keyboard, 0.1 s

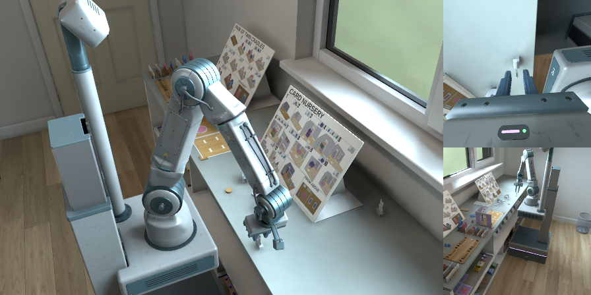R 64 936 887, -13 92 36, -94 0 -34, 23. Base. Camera 1710, -3 57 82, 100 5 0

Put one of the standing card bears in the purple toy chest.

> f1
